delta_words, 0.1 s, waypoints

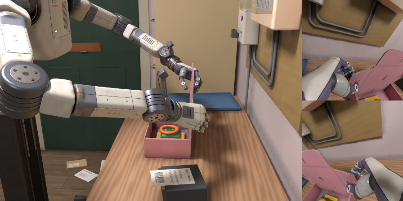R 122 385 915, 9 57 81, 99 0 -11, 21, tips 15 30 124, 21 66 125, 4 67 125, -13 65 121, -27 68 109. L 155 385 1238, -7 57 -82, -100 1 10, 19, tips 15 -31 124, 21 -65 125, 4 -64 125, -12 -65 122, -27 -67 109. Base. Camera 1331, -1 34 94, 100 2 0

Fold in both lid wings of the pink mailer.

R down 2 away 2 tipleft 1 close 5t500502501i500496500m500496500r500495500l500495500 L down 1 near 1 tipaway 0 close 6t500497499i500503500m500505500r500505500l500505500 B501500500
